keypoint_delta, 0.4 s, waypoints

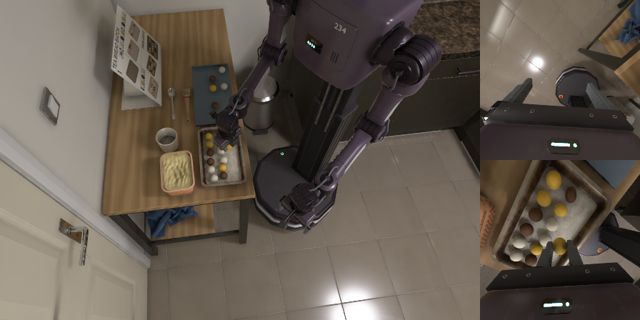R -44 1130 698, -1 99 12, 70 -7 71, 27. L 201 1103 373, 1 100 0, -68 0 73, 110. Base. Camera 2014, 1 87 49, 100 -1 0

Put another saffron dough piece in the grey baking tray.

R527519418506499477498505473 L501500500
